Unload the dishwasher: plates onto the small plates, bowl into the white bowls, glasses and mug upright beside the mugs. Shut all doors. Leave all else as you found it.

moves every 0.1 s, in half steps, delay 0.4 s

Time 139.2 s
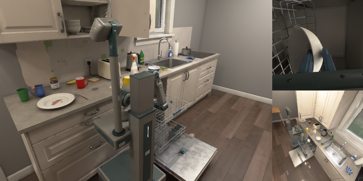C524 R525701629431519570487402513020e534608583

R526444475
R526444473
R524454474
R515470486
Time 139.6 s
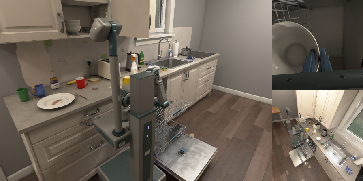C524 R527692627432519570487402514011e533599581

hold
R500498500502500501500
hold
R501500498
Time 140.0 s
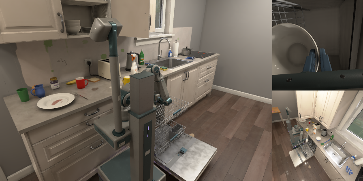C524 R532683622431520570486402514010e534592577

R504504501498508495500
R509508505493518489500
R514512507489530483500
R522516510484536480500
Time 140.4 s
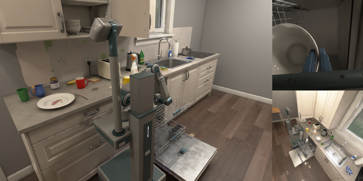C524 R532682622431519570487402514010e534592577

R526520509481542476500
R528518510481546476500
R530518506479548476500
R530518506479548476500
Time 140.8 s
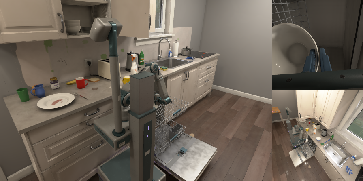C524 R535685623449532580480405525010e530586577

R530516504477548475500
R531516502475548474500
R529514502472546476500
R529514502471546479500
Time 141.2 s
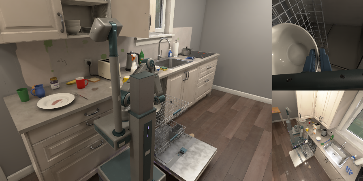C524 R541690625484551585476415546010e520577579

R530514500468546482500
R529514497468548489500
R526516498467548497500
R524518498468548506500
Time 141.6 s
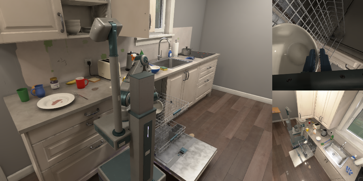C524 R547693626517564575480428566010e509573582

R520518498473548516500
R515518499477546524500
R513522500481542531500
R510522501484538539500
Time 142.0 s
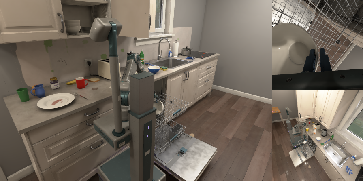C524 R553697625543579544507449586010e490572588

R508522501488532547500
R508520503493526551500
R504520501496522554500e631536440
R501520503500520555500e617548443
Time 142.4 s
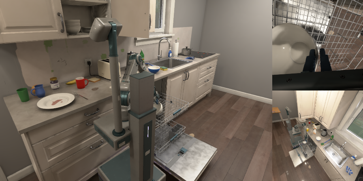C524 R555702625536591521540465585010e496572586

R498520506504518554500e611560443
R500520506507516553500
R499520504506512549500
R499524504505508542500
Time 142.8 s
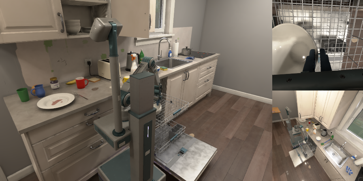C524 R556706625499599512566492575010e528578572

R497536503502504526500
R499548502500502513500
R498546499
R501534498
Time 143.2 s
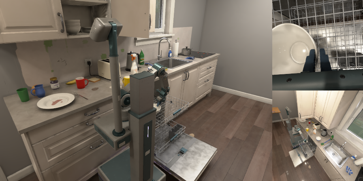C524 R556711626467593517572513568010e546592563

R499520497
R499514497501500498521
hold
hold
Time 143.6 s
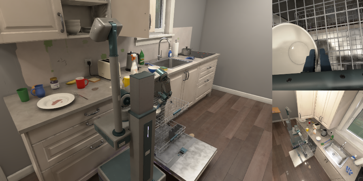C524 R556719627462591518572517567010e549601564

hold
hold
hold
R499494504507504505500
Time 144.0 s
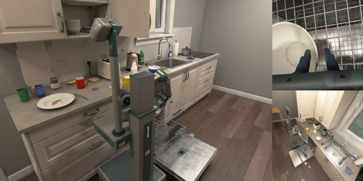C524 R556721626462591518572517567031e550602564

R495490507518510508500
R495490509528514516500
R495492509534516523500
R495496507539514528500
R497496503542510532500
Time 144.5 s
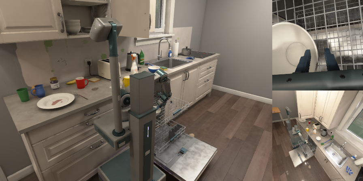C524 R556720627461589522573516567031e552602561

R499498502542506532500
R501498503536506530500
R499498502528506523500
R498498499522504516500
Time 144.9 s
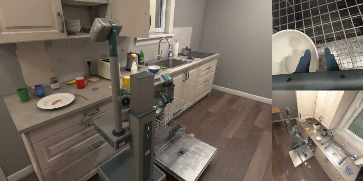C524 R555718628451574546577513563031e563614543

R498500499511502510500
R500500500505500504469
hold
R501500498500500500500
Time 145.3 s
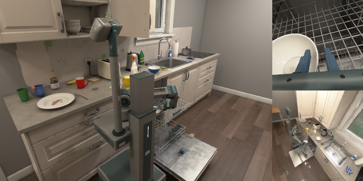C524 R556718629442553562577512562031e567627532

hold
hold
hold
R500498500
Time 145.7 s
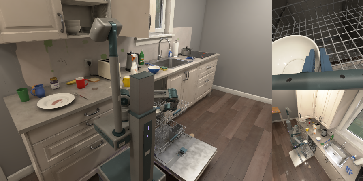C524 R556718628440546565577512563011e567631530

R500488500e499486502
R500470500e499468504
R500452500e499452504
R500442500e500444500
R500442500e500444500
R500448500e503448499
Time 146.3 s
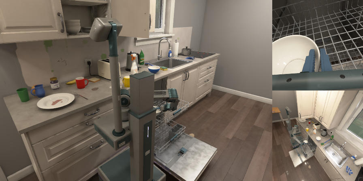C524 R556717628440546565577512563011e567630530

R498452499e500454500
R498454499e500456500
R501454498e499452502
R501456498e499456502
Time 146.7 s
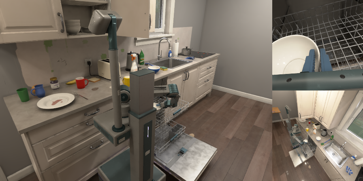C524 R556707628440547565577511562011e567620530

R500456500e499456502
R500458500e499460502
R500470500e499468504
R498486499
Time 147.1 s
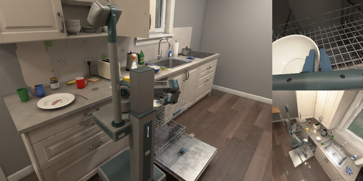C524 R556697628440547565577511563011e567610530

hold
hold
hold
hold
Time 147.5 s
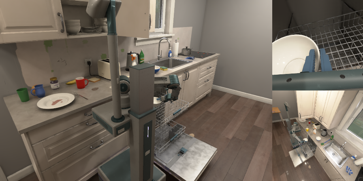C524 R556689628440546565577511563011e567602530

R503474510490506499500
R505448517480514495500
R508418513475520493500
R510402501473522493500
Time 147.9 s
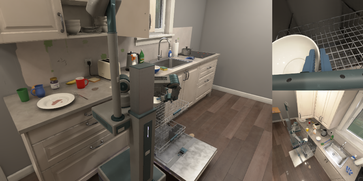C524 R556689628440547565577511563011e567602530

R513390492474526495500
R510388484475530498500
R508390477481532500500
R507390473483534500500
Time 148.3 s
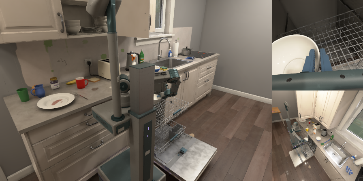C524 R556680631447555565583515554011e566588532

R502394469485536499500
R496396469486536497500
R490400467487536495500
R486402468487536495500
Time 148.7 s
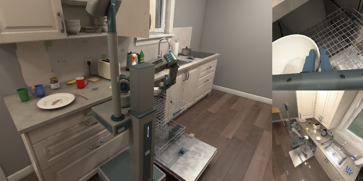C524 R559655628465568564593520530011e555552528

R480404466487536494500
R472404465488536492500
R464404464493536489500
R456404463499536491500
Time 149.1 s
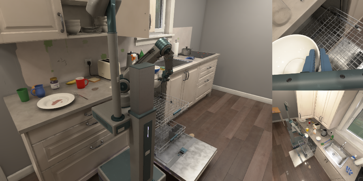C524 R558634621484575564598519502011e536527524

R451406464503534491500
R444408468507532492500
R436412471512528491500
R430414476516524491500
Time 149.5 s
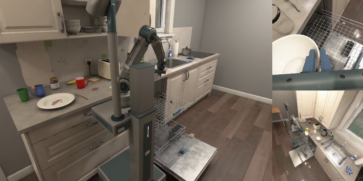C524 R551614614506579561596511475011e505509522

R429416478516520491500e305522487
R426416481515516493500e314540482
R423416484515510493500e328554476
R420416487515506493500e345562471
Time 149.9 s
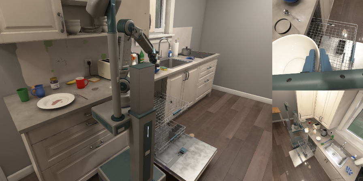C524 R539596607525574562589508455011e467504519

R419418489515502493500e366568464
R422424492515498495500e394564463
R449452495510496497500e439540475
R482480498
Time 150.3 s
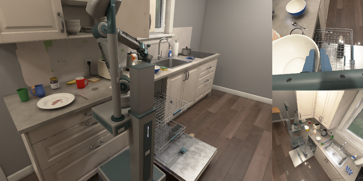C524 R525581604535567566585507447011e438511516

hold
hold
hold
hold
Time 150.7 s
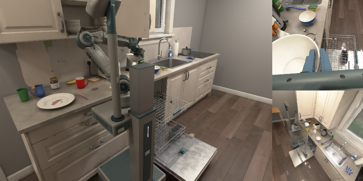C524 R509567601538558572585508448011e416523509

R465466496506492500500
R427436491511484498500e451544451
R405418488514478496500e451550441
R410418492514472496500e472536441
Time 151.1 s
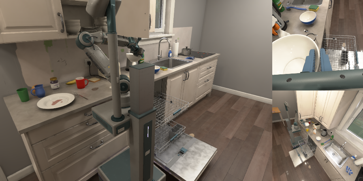C524 R510567601538559572585508448011e416523509

R417418496511468500500
R415418496511464500500
R413420495509462499500e517498446
R418424493509460499500e524492455
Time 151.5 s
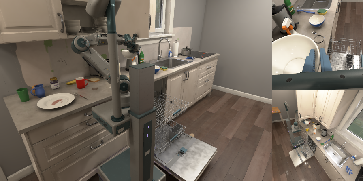C524 R495554600530553580591509460011e408532498

R424426495506460500500
R426426493506460500500
R427426491504460501500e541478472
R427428491504460501500e541476480
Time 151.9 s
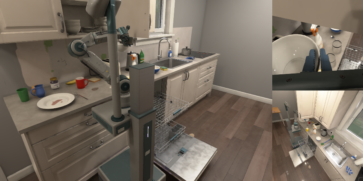C524 R480540598512548587598510482011e409532489

R427428491504460501500e544474484
R427428490504460501500e549470487
R428426488503460503500e549470494
R424424488503460503500
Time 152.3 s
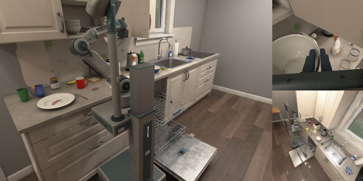C524 R462523596484544588599509514011e419528481

R421420485502460505500
R417418482501462504500e549470511
R416418479501462504500e546470520
R414418481501462504500e546470525
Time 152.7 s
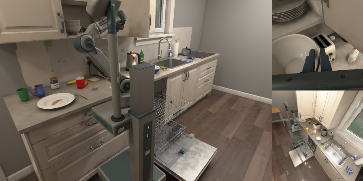C524 R448511594462543582592509538011e426523480

R415418477500462506500e549470530
R420420474500464506500e547470535
R429432478498468506500e543474536
R445448481499474504500e535480533
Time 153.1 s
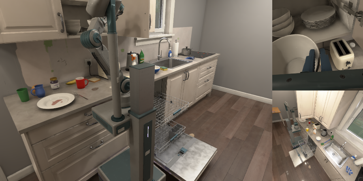C524 R431494590441542569578510562011e436517481

R470472489499484502500e521488520
R489488494
hold
hold
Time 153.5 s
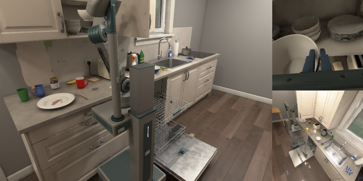C524 R413477584423540549558512581011e447511490

hold
hold
R501500503497500501500
hold
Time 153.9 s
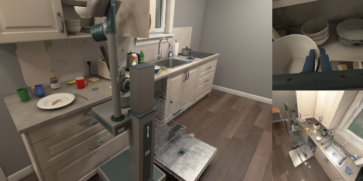C524 R411475582420540546554512583011e448510490

hold
R503498499
hold
hold
R487498514502510505500
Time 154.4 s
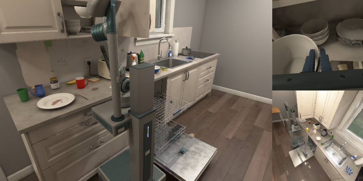C524 R411475583420540545554512583011e448510491

R471496528506520508500
R455494537509528512500
R451492542508532513500e442526484
R452494547510534514500e436528490
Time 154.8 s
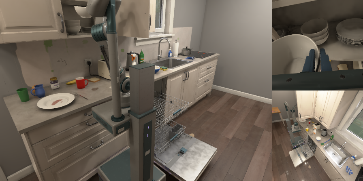C524 R411475583421540546554512583011e448510491

R449496548509530512500e443526499
R446498551507518511500e461516514
R447500556504508508500e475504529
R447502560502502505500e485498537
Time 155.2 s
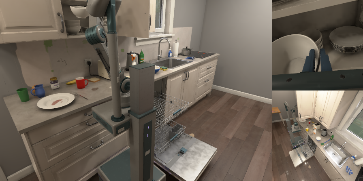C524 R402474591429530564569513571011e440513488

R447500556503500503500e489496543
R451498549e491498544
R457500544
R465506539497500501500
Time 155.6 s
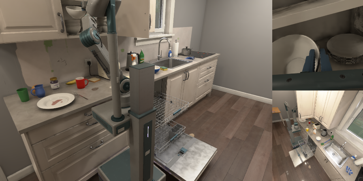C524 R389474604436523573576513563011e430516492

R470512532496500499500
R472514526494500498500
R475518523493500495500
R479522522492500493500
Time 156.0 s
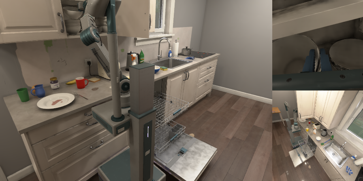C524 R380475613435523573576513563011e428516501

R483520517490500492500
R487520514490500492500
R487522512490498492500e488508530
R488524511489498490500
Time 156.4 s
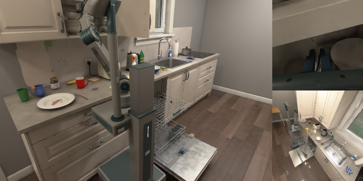C524 R374479618437528572577513563011e426516508

R490524509489500490500
R494524506489500490500
R497522503489500490500
R499512502
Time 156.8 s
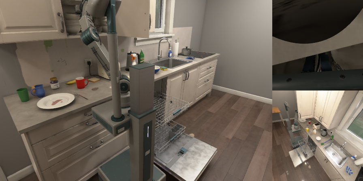C524 R372483621438537570577512562011e425517513

R500504500497498497517
hold
hold
hold
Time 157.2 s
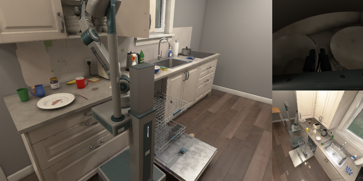C524 R370489622442547567579510561011e423519519

hold
hold
hold
R517484481
R538470458501500503500
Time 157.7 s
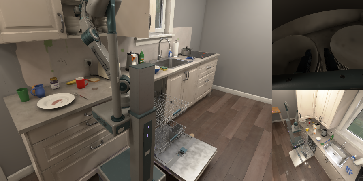C524 R370488622442548566578510561028e423519520

R557466435506500506500
R565474423510500508500e524490400
R572482415512502508500e519500386
R582490410513504511500e512512381
R593504416509508510500e505522389
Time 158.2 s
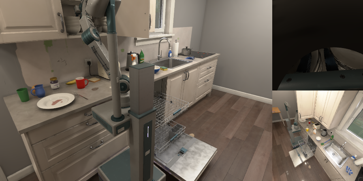C524 R375484617441546566578511561028e427516512

R600524427499514508500e494532407
R609556449484526509500e482534430
R617582469473534512472e473536450
R619600482468536512500e470532471
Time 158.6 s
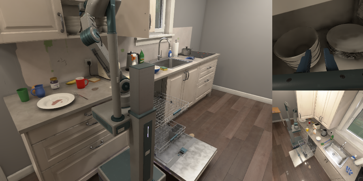C524 R391481599439536571578511561028e430518488

R616608490468536512500e472528484
R616610496469536510500e475522491
R615610498473534512500e478514501
R613610499475530510500e483508507
